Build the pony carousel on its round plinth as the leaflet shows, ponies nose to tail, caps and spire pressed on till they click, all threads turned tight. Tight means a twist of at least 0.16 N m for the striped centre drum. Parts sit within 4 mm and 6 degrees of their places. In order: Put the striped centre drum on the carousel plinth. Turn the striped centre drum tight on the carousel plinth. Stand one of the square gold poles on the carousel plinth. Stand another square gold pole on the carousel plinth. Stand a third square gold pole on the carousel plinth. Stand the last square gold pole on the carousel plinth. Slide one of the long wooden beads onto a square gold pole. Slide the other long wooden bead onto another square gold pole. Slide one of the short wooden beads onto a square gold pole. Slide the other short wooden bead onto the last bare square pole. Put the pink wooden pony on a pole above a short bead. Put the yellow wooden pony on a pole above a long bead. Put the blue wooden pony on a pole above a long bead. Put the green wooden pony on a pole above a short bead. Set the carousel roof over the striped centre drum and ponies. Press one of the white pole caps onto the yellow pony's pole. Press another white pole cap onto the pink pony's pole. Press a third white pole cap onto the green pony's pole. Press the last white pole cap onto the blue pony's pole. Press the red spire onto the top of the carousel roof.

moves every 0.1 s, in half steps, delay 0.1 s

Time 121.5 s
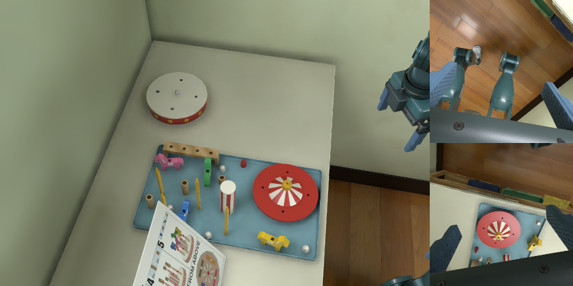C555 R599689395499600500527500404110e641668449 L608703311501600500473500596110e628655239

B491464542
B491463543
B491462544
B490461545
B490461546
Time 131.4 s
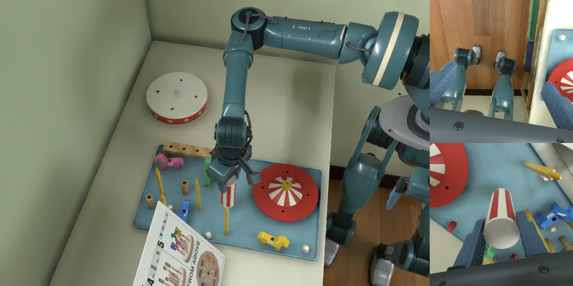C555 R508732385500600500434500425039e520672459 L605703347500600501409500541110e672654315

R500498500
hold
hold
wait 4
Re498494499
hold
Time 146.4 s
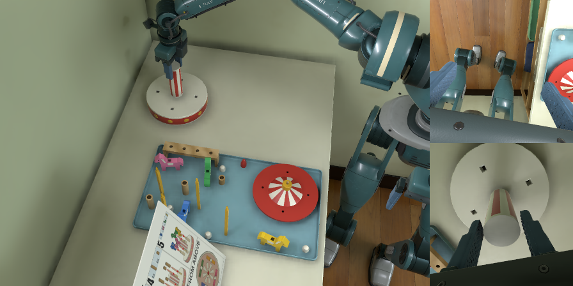C555 R468735483500600500535500594049e538653486 L605703347500600501409500541110e672654315

R500500500499388497500
R500500500501386498500
R498500499499386497500e504514506
R500500500500388496500
R500500500502386496500
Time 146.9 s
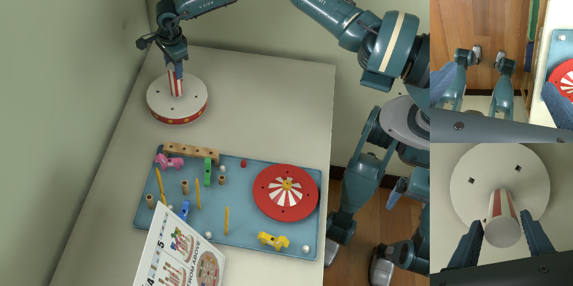C555 R468735484500600500437500578049e539656488 L605703347500600501409500541110e672654315

R500500500501388498500
R500500500499386497500e505514507
R502500501499386497500
R500500500499388497500
R500500500502386496500
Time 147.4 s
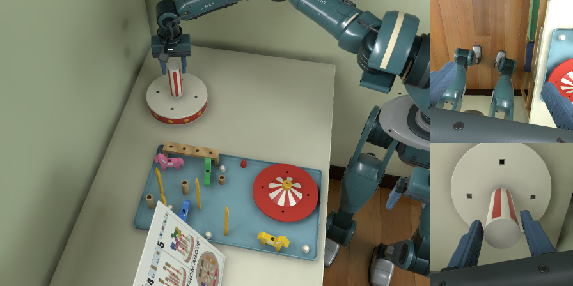C555 R468735484500600500401500484049e540659489 L605703347500600501409500541110e672654315

R500500500502388496500e501510503
R500500500499388497500
R499500502499402497500
R500500500501422498460
R501500498501452498460
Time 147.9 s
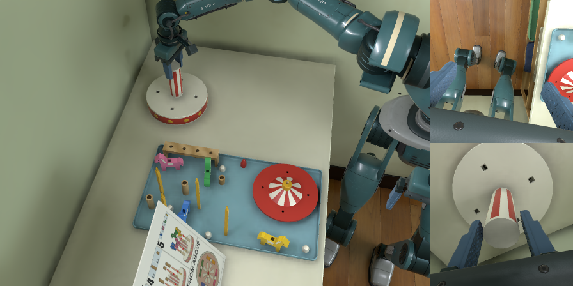C555 R468735484500600500457500410049e541660490 L605703347500600501409500541110e672654315

R500500500501482498460
R498500499500498500490
R498500499500502500490
R498500499500524500490
R498500499502552501500e498502499
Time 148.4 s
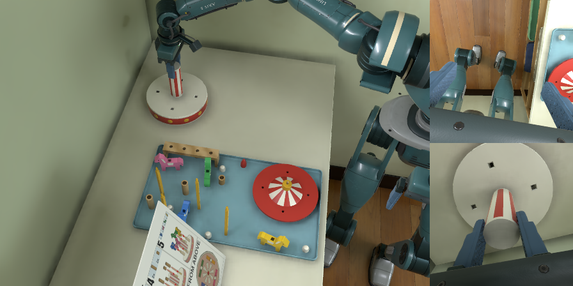C555 R468735484500600500469500405039e541660490 L605703347500600501409500541110e672654315

R498500499501582503500
R498500499501606503500
R498500499501614503500
R500500500501618503500e499492497
R500500500502618505500
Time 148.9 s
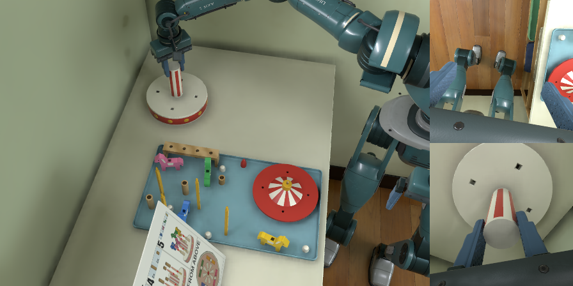C555 R468735483501600499408501461039e540659489 L605703347500600501409500541110e672654315

R500500500502616505500
R500500500502616505500e500494500
R502500501502616505500
R502500501502616505500
R502500501502616505500
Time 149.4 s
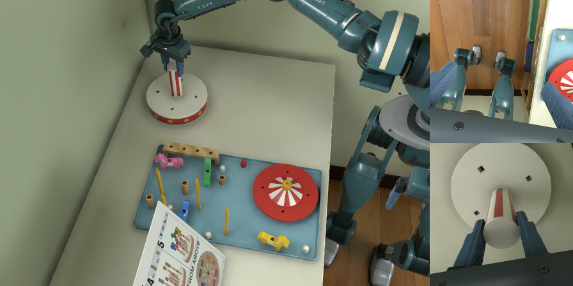C555 R468735483501600499422502563039e539658488 L605703347501600501409500541110e672654315

R502500501504592506500
R503500499503560504500
R503500499503544504500e506498505
R503500499504538502500
R504500500504538502500
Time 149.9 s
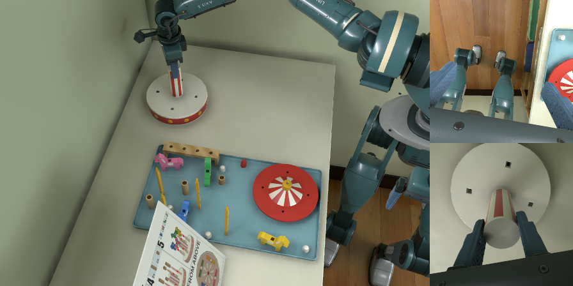C555 R468735484501600498478502598039e539656487 L605703347501600501409500541110e672654315

R504500500504540502500
R503500499504564502500
R503500499504594502500
R503500499503610504500
R504500497503616504500e500484496
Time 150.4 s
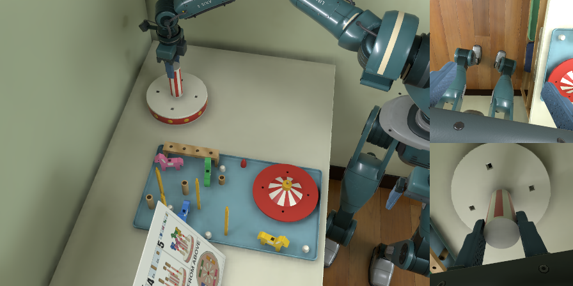C555 R468735484500600498540501592039e538654487 L605703347500600501409500541110e672654315

R504500497504616502500
R504500497502616501500
R502500496502590501500e497490492
R502500496502560501500
R502500496502542501500
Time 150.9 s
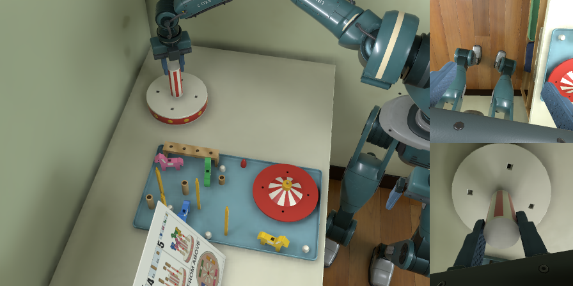C555 R468735484500600500598500522039e537651485 L605703347500600501409500541110e672654315

R502500496501538503500
R502500496501538503500
R500500496501540503500
R500500496501564503500e499496497
R500500496500594504500
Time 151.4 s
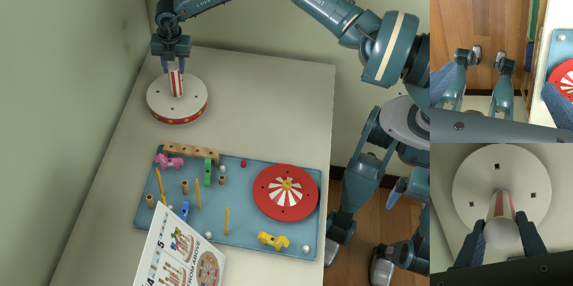C555 R468735484501600500598499483039e537650483 L605703347500600501409500541110e672654315

R500500496500610504500
R499500497501614507500
R499500497501602507500
R499500497502582505500e500490496
R499500497503550504500
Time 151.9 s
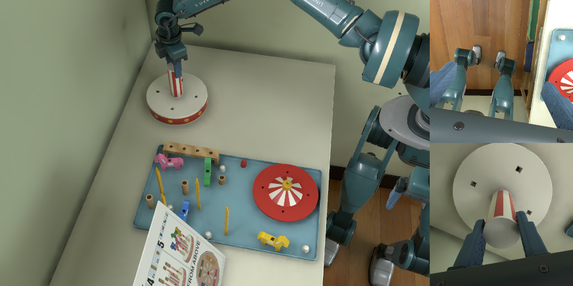C555 R468735484501600499543498410039e535647481 L605703347500600501409500541110e672654315

hold
hold
R500500500500500500500
hold
hold
hold
